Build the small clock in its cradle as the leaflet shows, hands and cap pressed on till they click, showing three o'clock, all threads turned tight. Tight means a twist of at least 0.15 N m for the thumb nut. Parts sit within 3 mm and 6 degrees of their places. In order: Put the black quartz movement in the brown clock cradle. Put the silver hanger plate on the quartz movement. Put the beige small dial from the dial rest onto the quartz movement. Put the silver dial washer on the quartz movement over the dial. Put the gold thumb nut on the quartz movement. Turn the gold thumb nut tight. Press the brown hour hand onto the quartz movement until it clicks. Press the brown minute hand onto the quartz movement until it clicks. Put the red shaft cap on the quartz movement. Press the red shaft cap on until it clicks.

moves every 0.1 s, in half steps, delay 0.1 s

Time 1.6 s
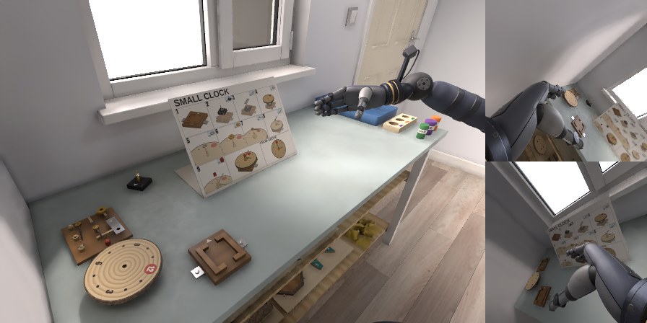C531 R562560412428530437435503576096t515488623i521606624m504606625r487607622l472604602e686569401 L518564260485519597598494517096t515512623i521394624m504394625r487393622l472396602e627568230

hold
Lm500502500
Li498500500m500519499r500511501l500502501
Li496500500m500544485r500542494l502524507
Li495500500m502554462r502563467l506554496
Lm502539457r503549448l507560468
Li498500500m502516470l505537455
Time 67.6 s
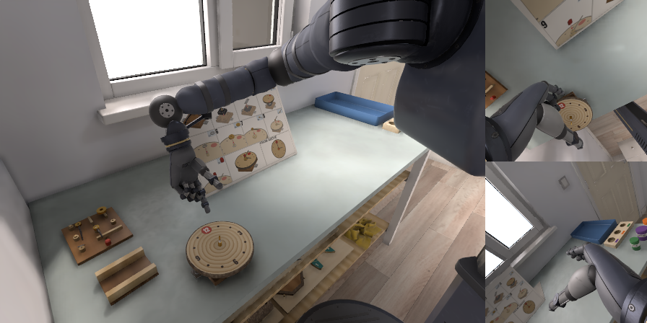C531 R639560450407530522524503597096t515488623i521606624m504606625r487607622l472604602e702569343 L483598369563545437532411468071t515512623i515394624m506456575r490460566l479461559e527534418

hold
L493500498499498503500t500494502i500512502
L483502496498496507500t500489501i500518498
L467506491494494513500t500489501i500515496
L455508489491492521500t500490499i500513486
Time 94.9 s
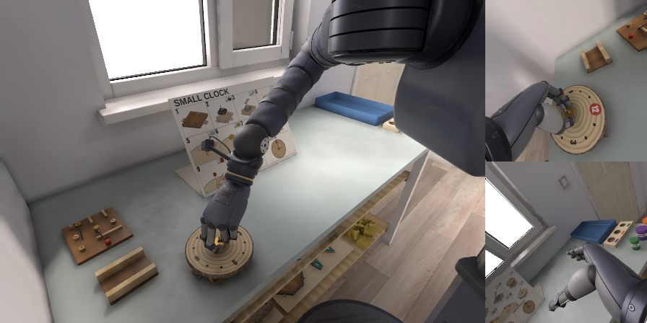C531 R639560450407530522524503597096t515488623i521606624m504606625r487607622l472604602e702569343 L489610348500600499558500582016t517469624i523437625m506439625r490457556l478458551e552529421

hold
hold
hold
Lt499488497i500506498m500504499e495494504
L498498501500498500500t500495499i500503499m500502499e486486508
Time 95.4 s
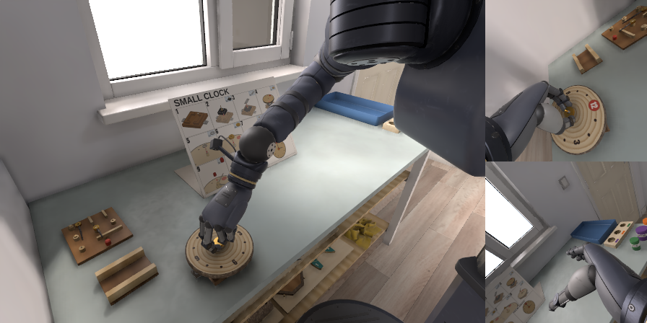C531 R639560450407530522524503597096t515488623i521606624m504606625r487607622l472604602e702569343 L489610348500600500565500576016t516470624i523437625m506439625r490457556l478458551e556533419

L498496501500490500500t500501500i500499500m500499500e461466517
L498496501500480500500t500502500i499498500m500498500e428440525
L498496501498464501500t500503500i499497500m500497500e383404525
L501498502500452500500t500503500i500496500m500496500
L501500502500452500500t500505500i500495500m500493500r500502504l500501503e394420497
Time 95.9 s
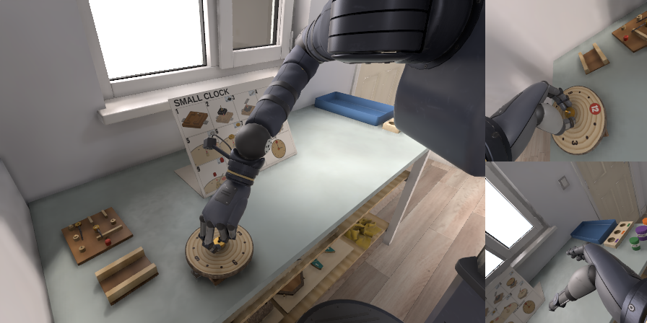C531 R639560450407530522524503597096t515488623i521606624m504606625r487607622l472604602e702569343 L488609348499600500552501586022t516473625i523435625m506436625r490457556l478458551e540519424

L500500500500460500500r500501503e437456492
L500498500500464500500t499502500r500502507l501502506e449468489
L501500502500462500500i501499500r500500504l501501503e458476490
L500500500500460500500r500500504l500500503e489498498
L499500498500458500500r500500502l500500502
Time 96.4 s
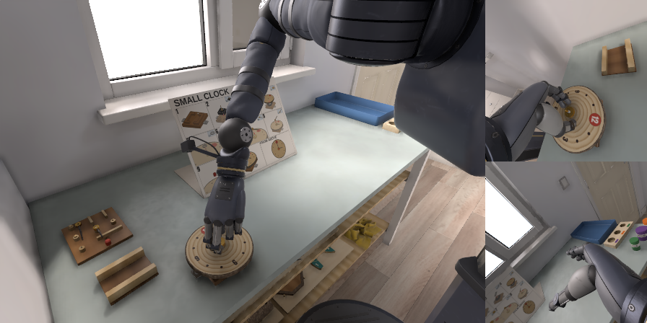C531 R639559450407530522524503597096t515488623i521606624m504606625r487607622l472604602e702569343 L488609349499600500515500599032t515477625i523430625m506429625r490459562l478460556e521505423

L501498497499448498500r500500502
L501498497499434498500l501500501
L499500498498420501500r500501501l501500501e456518485
L499502498500408500500r500501501
L499502498500398500500
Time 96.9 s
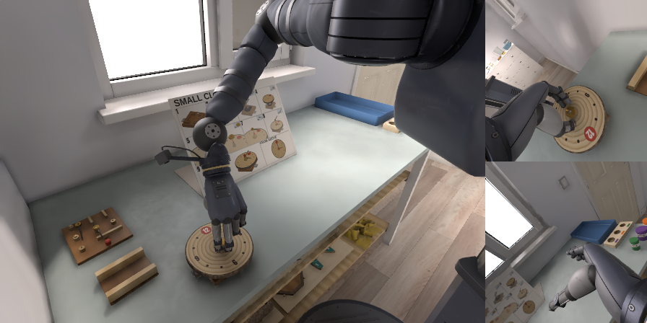C531 R639560450407530522524503597096t515488623i521606624m504606625r487607622l472604602e702569343 L489609348500600499460500592032t515477625i524430625m506429625r490459565l479460558e518511421

L499500498500392500500r500500501l500501501
L500500500500390500500
L500500500503390501500
L499500498503390501500e404488427
L500500500502388499500
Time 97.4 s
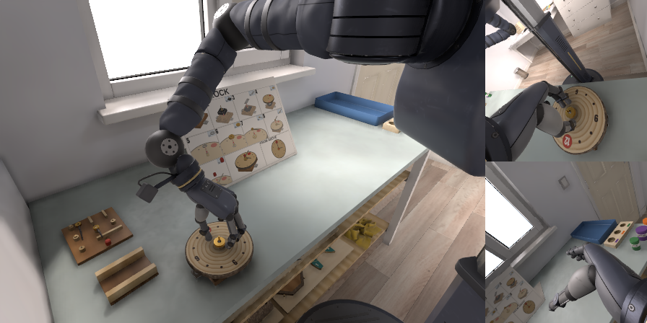C531 R639560450407530522524503597096t515488623i521606624m504606625r487607622l472604602e702569343 L489609348500600499401500515032t515477625i524430625m506429625r490460566l478461560e493512409

L500500500500388500500
L502500499501390502500e426474412
L502500499501392502500e429464403
L502500499502392499500t500498500i500501500m500502500
L500500500502390499500t500494500i500505500m500505500
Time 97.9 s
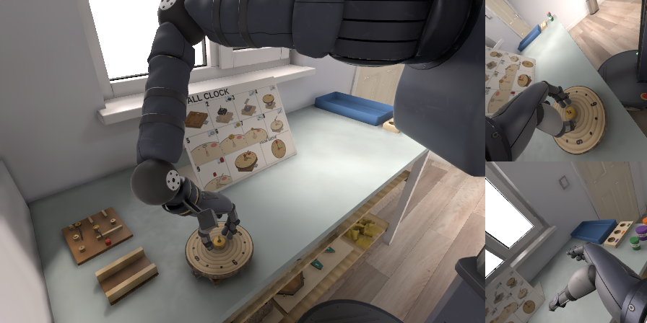C531 R639560450407530522524503597096t515488623i521606624m504606625r487607622l472604602e702569343 L488609348500600500438500421032t515477625i524430625m506429625r490460566l478461560e472506386

L498498501501390502500m500505500e455460380
L500500500499394503500t500495500i500505500m500505500e458448355
L504504499500396500500t500495500i500505500m500505500e473472356
L504506499502428499500t500501500i500505500m500505500e487492402
L503504501500470500500i500505500m500505500
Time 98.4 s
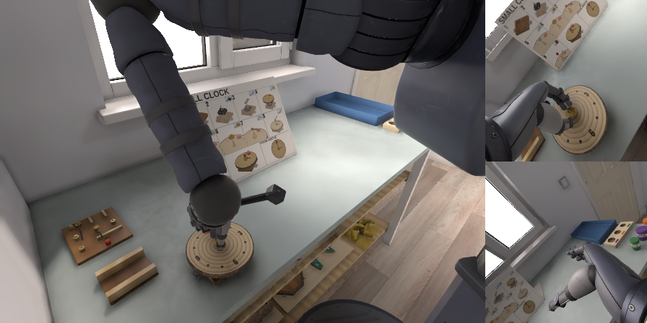C531 R639559450407530522524503597096t515488623i521606624m504606625r487607622l472604602e702569343 L488609348500600500536500407019t514471625i524436625m506436625r490460566l478461560e461497352

Lt502494499i499501500m500502499e499496485
L500500500500502500500t502486497i499501499m500502498r500500498l501499498
L500500500500534500500t502481494i499503498m500504497r500500497e502486499
L498500501500578500500t502483495i499505498r500500497l501500497
L499500503500602500500t501490497i499505498m500505498r500500497l501500497
